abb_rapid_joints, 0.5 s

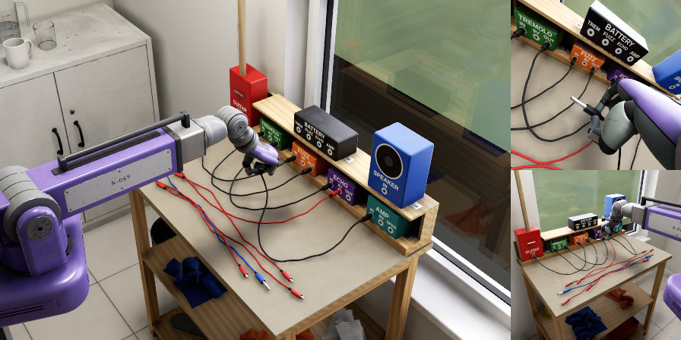R joints -21 89 51 -5 -59 18, 629 228 962, -13 6 -99, 99 10 -12, 0, tips 18 37 104, 19 58 103, 7 33 70, -8 29 64, -17 31 56. Torso joints 683. Base. Camera 221 -1122 2053, 22 76 -61, 96 -28 0
MoveAbsJ [-20.9,89.1,50.9,-5.1,-59.4,18.3], vmax, fine, tool0;
g_MoveTo 0.0;
Set_thumb [17.5,37.0,104.3];
Set_index [19.0,58.0,103.3];
Set_middle [7.0,32.8,70.0];
Set_ring [-8.2,28.6,64.1];
Set_little [-17.2,31.0,56.5];
Set_torso [682.6];
Set_base [0.0,0.0,0.0];

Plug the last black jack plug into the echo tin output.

MoveAbsJ [-18.1,89.6,83.7,-11.2,-64.7,35.7], vmax, fine, tool0;
Set_thumb [22.0,61.7,83.4];
Set_index [24.0,37.8,87.9];
Set_middle [6.9,32.8,70.5];
Set_ring [-8.2,28.9,63.3];
Set_little [-16.6,31.0,57.7];
Set_base [-0.2,0.0,0.0];
